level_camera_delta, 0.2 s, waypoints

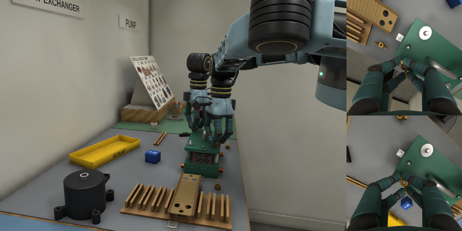R 91 260 878, 0 100 0, 38 0 -92, 0, tips 17 -13 131, 19 2 130, -19 12 132, -19 -3 129. L 141 259 725, 0 100 0, -31 0 95, 0, tips 19 3 128, 19 -12 132, -19 -2 129, -19 13 132. Base. Camera 374, 1 25 97, 100 -3 0

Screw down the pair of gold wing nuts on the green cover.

R499499500500502500502t500497500i500503500m500503500r500497500 L499500501500503500503t500503500i500497500m500497500r500503500 B500500500
